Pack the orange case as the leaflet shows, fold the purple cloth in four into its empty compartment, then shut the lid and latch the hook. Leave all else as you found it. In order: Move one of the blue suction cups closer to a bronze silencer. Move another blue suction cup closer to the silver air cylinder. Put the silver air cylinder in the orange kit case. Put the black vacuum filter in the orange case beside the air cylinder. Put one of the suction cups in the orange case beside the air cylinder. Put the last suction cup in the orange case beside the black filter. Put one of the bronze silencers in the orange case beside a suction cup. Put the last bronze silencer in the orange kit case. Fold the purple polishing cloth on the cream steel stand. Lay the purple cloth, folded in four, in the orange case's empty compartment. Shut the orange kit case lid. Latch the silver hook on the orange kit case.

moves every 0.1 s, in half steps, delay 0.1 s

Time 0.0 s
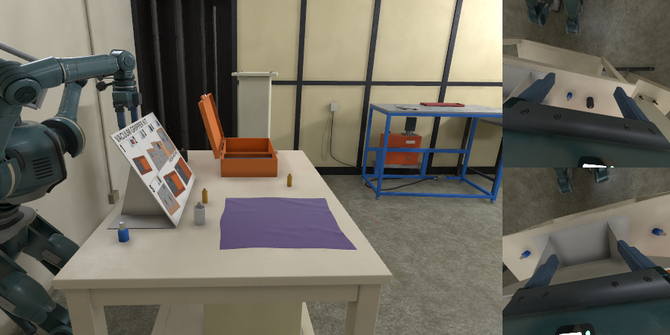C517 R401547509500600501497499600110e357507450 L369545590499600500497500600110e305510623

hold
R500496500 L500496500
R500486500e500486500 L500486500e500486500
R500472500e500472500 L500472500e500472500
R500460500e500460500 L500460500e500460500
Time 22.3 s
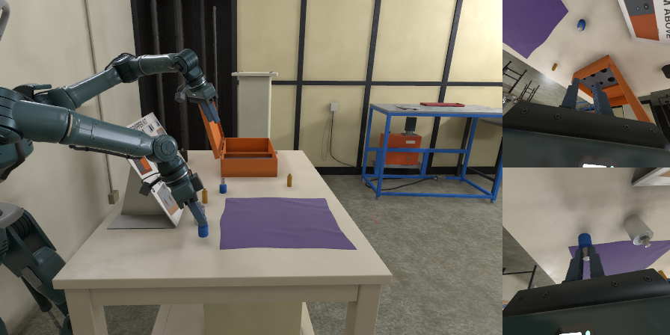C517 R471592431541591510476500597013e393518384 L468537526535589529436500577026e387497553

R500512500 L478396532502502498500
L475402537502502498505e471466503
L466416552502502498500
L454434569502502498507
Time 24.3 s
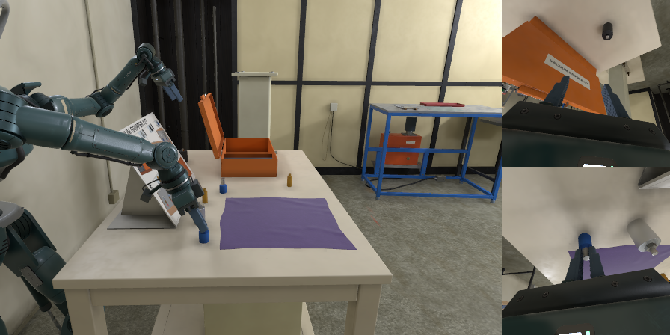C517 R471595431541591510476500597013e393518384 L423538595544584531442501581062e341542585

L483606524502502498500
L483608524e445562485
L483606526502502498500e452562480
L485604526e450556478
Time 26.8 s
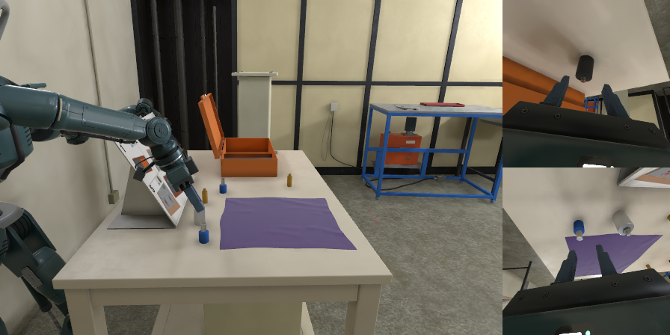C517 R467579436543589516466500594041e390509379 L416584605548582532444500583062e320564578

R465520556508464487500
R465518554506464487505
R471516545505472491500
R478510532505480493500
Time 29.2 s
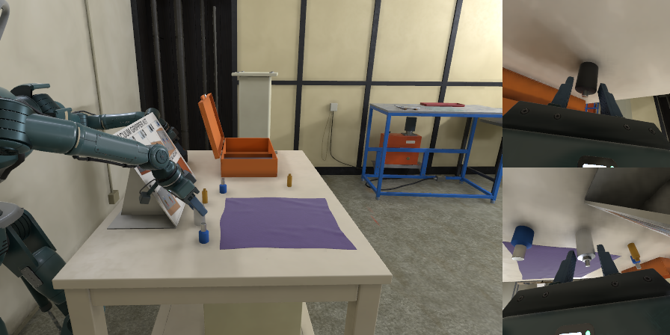C517 R465594456545582536438500578032e393521386 L422594608548582532444500583039e322555581

L500500500500500500490
L500500500500500500490
L500500500500500500490
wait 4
R500488500 L500486500
R500470500 L500468498500502500500
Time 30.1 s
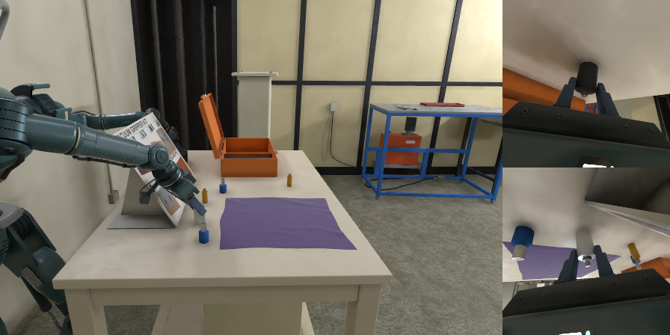C517 R465594456545582535438500578031e393521386 L422594608547582532444500583038e322555581

R500442498 L503442490500504500500e506494503
R500420498 L504420482500506500500e512494503
R502402498 L507402475500508500500e521488507
R500394500 L507394471500512500500e527480509
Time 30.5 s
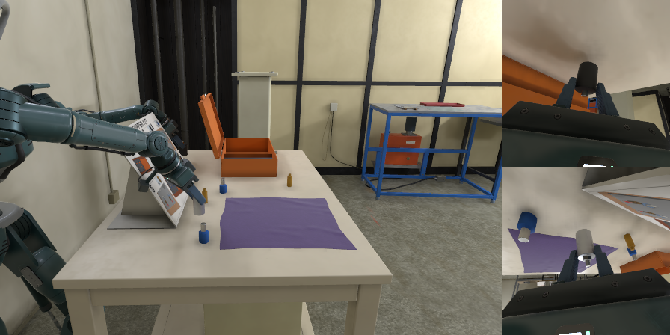C517 R465580456545582536438500578031e392513384 L423581606549582530446500584038e324553582

R500396500 L508392469500512500500e527472511
R500406500 L508390467500512500500e537472510
R502432500 L508392467500512500500
R502458500 L510390469500512500500
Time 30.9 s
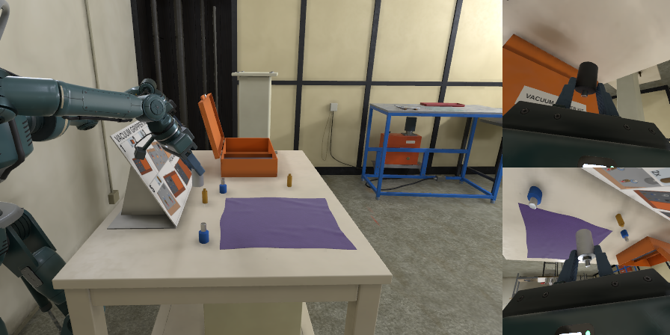C517 R465561456545582536438500578031e389507383 L424561600551582527453500588038e329549584

R500482502 L510392469500512500500
R500494500 L510392467500512500500
L510394463500512500500
L511398455500512500500
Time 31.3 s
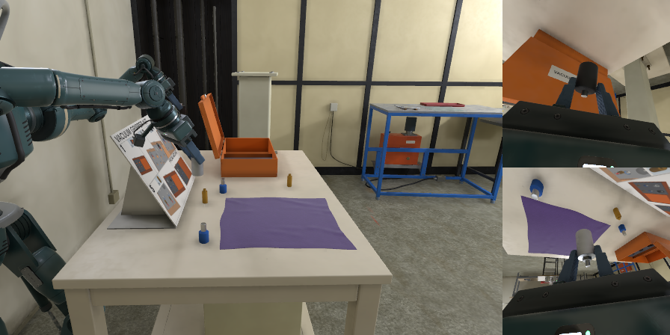C517 R465556456545582536438500578031e389505383 L427535592553582521462500593038e341537585

L516414435500512500500
L520434418500514500500
L526462402502514500500
L527484392500512500500
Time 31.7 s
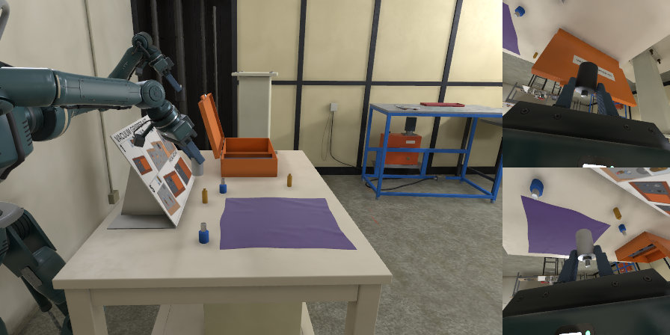C517 R465556456545582536438500578031e389505383 L430518577555582516471500596038e351526584

L529496389500512498500
L527498388500512498500e530464487
L528500386500512500500e532456484
L527498388498512500500
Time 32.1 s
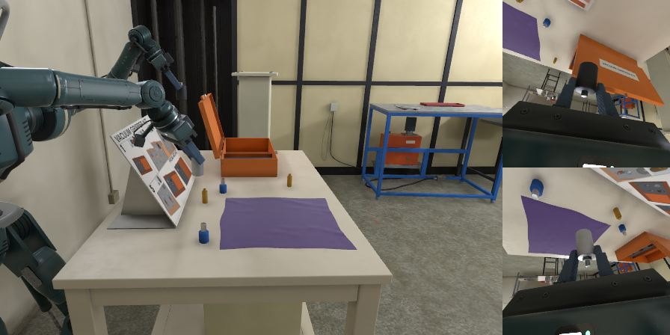C517 R465556456545582536438500578031e389505383 L435517554556582512479499598038e358518581

L529500389498514500500
L527500388500514500500
L528500386500512500500
L527498388500512500500
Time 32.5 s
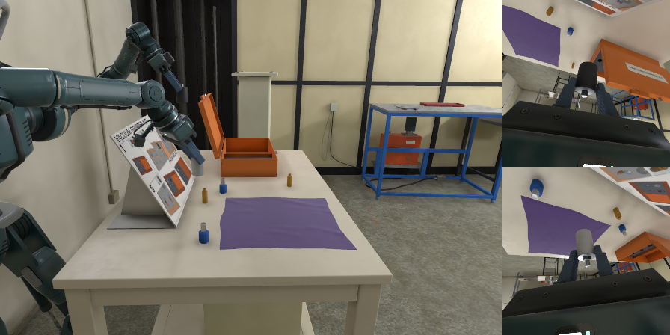C517 R465556456545582536438500578031e389505383 L441517530557582507488499599038e369509574

L527498394498512500500e548458455
L523498406498510500500
L516498431500508498500
L509500457
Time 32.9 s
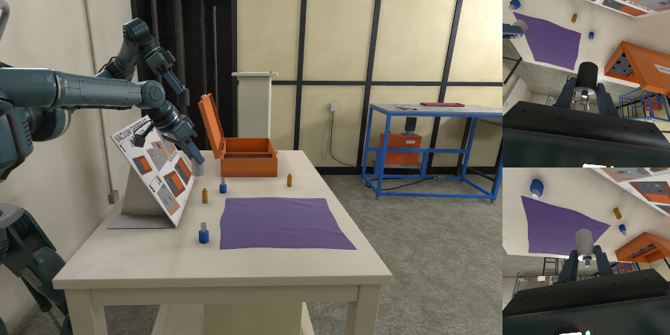C517 R465556456545582536438500578031e389505383 L446517509557582502496500600038e378502565

L504500480
hold
hold
hold
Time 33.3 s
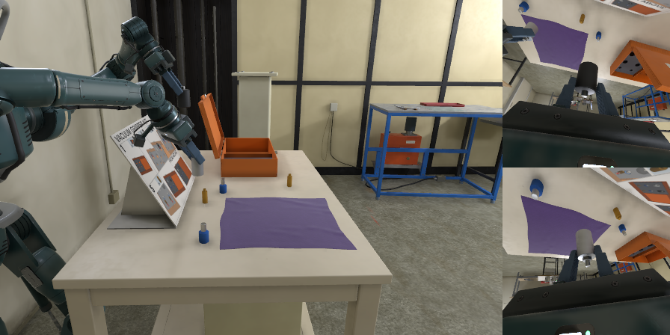C517 R465556456545582536438500578031e389505383 L447517505557582502497500600038e379501563

hold
hold
L500500502
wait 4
B500497500
B501494500
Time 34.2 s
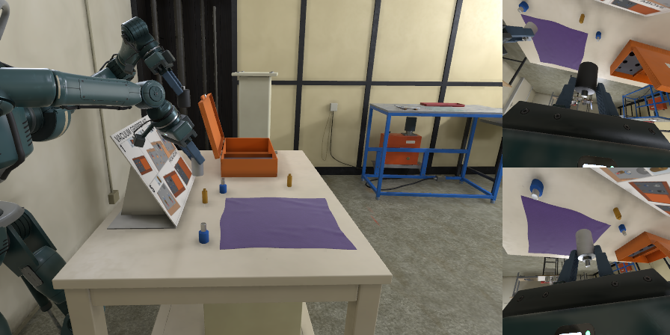C517 R465556456545582536438500578031e389505383 L447517505557582502497500600038e379501563

B502491500
B502488500
B502484500
B503481500
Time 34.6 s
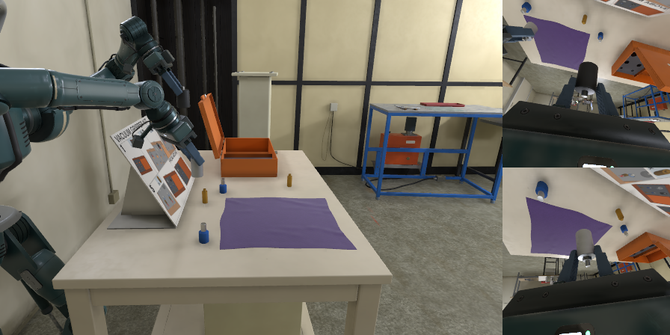C517 R466556452545582536438500578031e389505378 L447517501557582502497500600038e379501558

B503478499
B504476499
B504474500
B505471500
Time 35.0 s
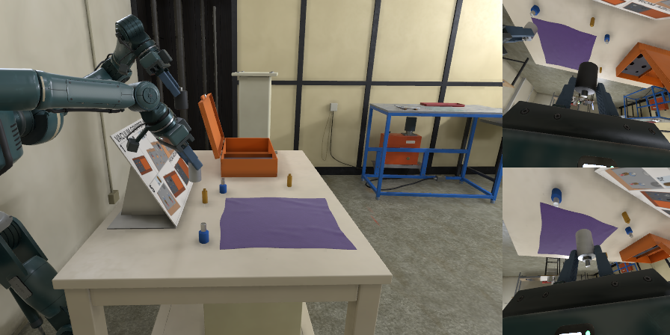C517 R465556443545582536438500578031e389505370 L447517492557582502497500600038e379501551

B505469500
B505467499
B505465499
B506463499
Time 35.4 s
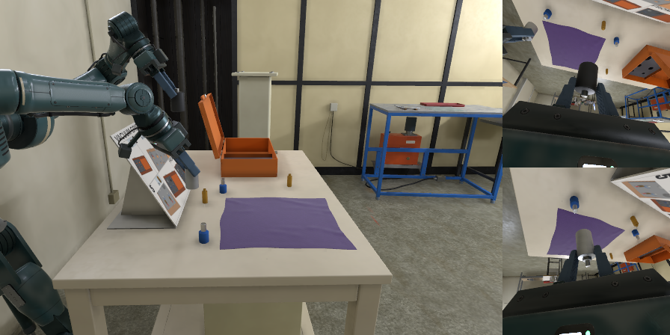C517 R466556430545582536438500578031e389505357 L447517479557582502497500600038e379501538

B506462500
B506461500
B506460500
B506460499
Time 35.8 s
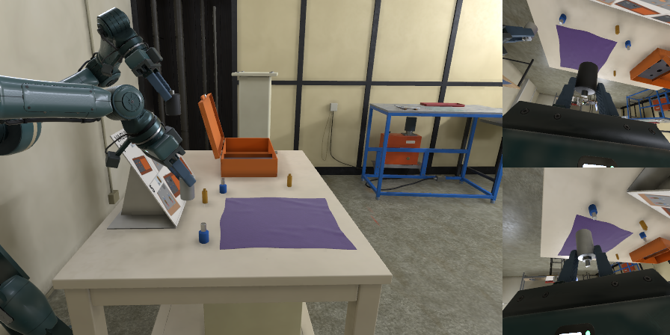C517 R466556411545582535438500578031e389505337 L447517461557582502498500600038e380501517

B506459499
B506459499
B507460500
B507460500
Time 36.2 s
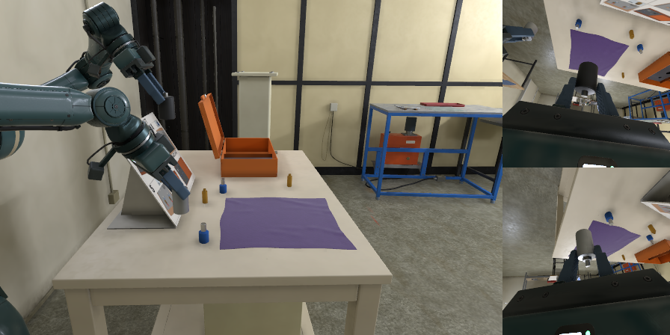C517 R465556394545582535438500579031e388505319 L447517443558582502498500600038e380501500

B506461500
B505462499
B505463499
B506464499
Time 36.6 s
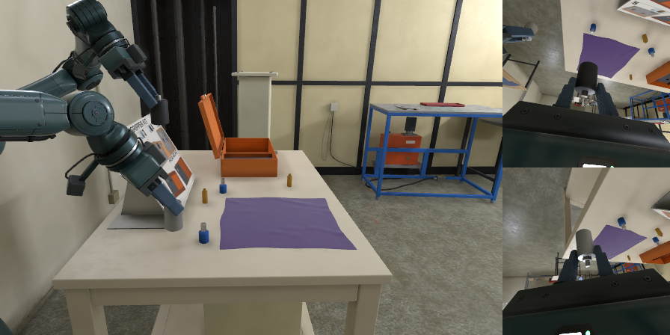C517 R466556379545582535438500579031e388505307 L447517428557582502498500600038e380501487

L500500500 B506466500
B505468500
B504470500
B504473499
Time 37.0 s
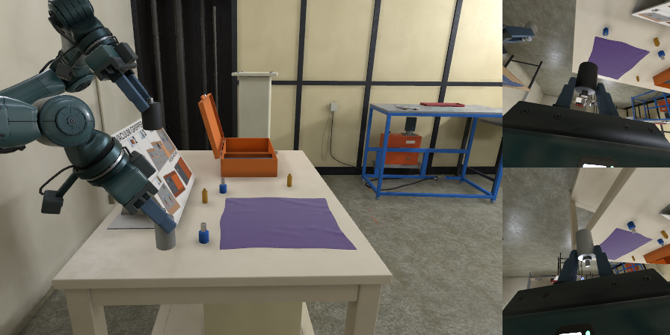C517 R466556364545582535438500579031e388505292 L447517413557582502498500600038e380501472

B504475499
B504478500
B503480500
B503484500
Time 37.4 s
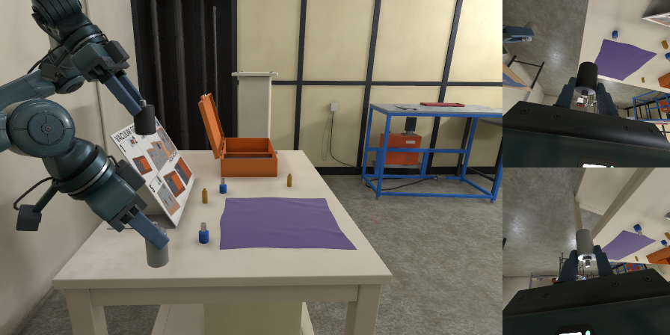C517 R466556352545582535438500579031e388505279 L447517401557582502498500600038e380501459

B502487500
B502490500
B501492500
hold
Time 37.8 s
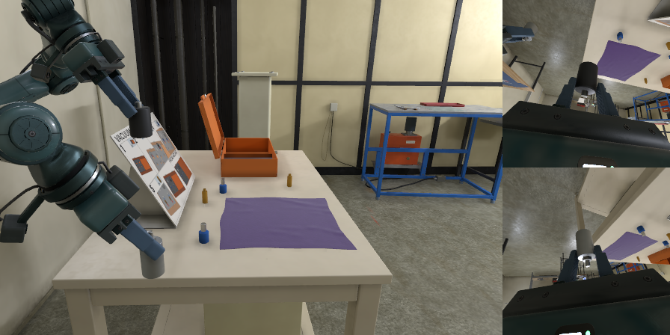C517 R466556346545582535438500579031e388505274 L447517396558582501498500600038e380501454

B501498501
B507497504
B515492509
B525488514
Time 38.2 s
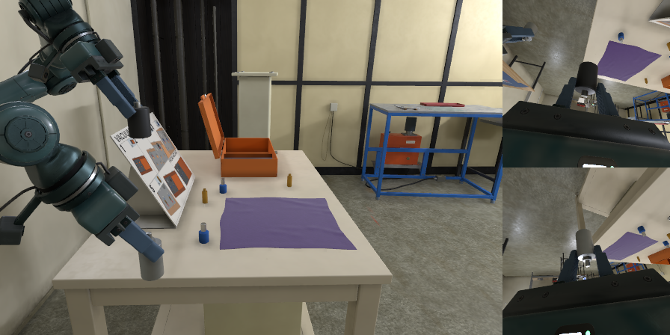C517 R467556346545582535438500578031e392505273 L448517395558582502497500600038e381501453

B533484519
B541480524
B547477529
B553475532
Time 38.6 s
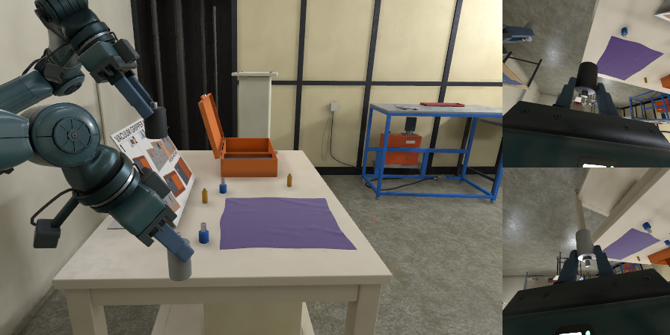C517 R480556346543582538433500574031e411505268 L458517394557582505491500600038e389501447

B558473534
B561471536
B563470537
B564470538
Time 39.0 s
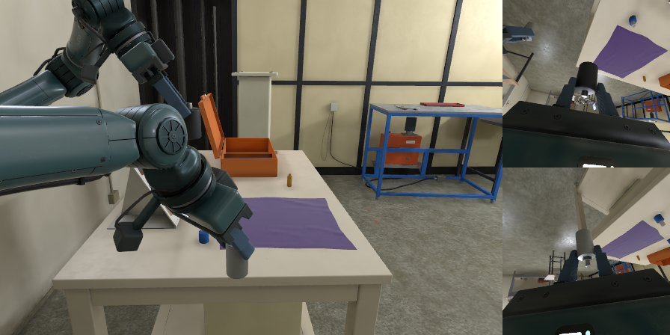C517 R499556347539582542427500568031e434505264 L473517393557582510483500598038e398501441

B564471538
B563472537
B560473535
B555474533
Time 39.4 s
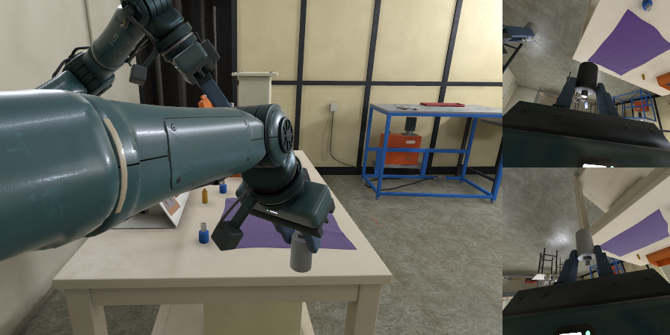C517 R523556352534582546420500560031e467505262 L492517395555582517472500596038e412501434

B549476530
B543479526
B536483522
B528486517
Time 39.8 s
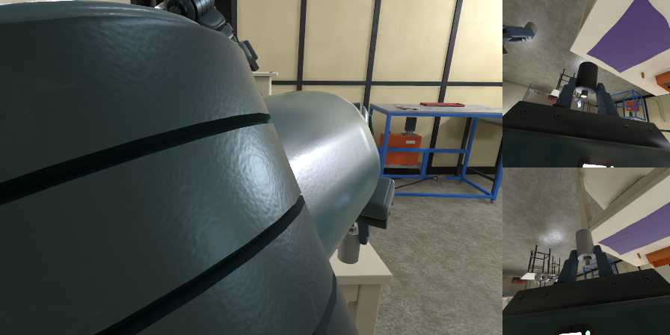C517 R543556358529582549414500552031e498505263 L508517398553582522462500593038e425501428

B520490512
B511495506
B505498502
B505497502
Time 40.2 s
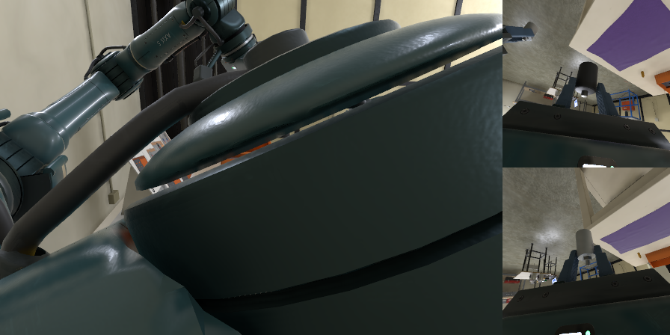C517 R549556360528582550413500549031e505505264 L513517399552582524460499592038e428501427

B512493504
B520489507
B528486509
B535483511
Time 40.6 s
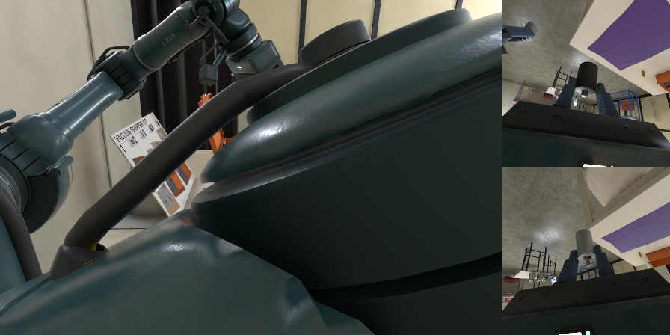C517 R553556361528582550412500548031e510505264 L516517399552582524459500591038e432501426

B541479513
B547476515
B552474517
B556472519
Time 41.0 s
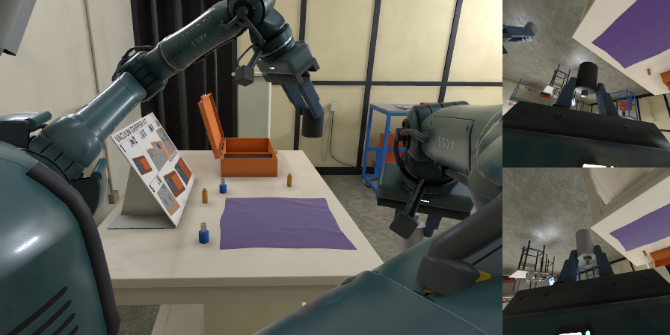C517 R569556362526582551411500545031e530505264 L531517399551582526455500589038e445501423

B559471520
B561469520
B563468521
B565467521
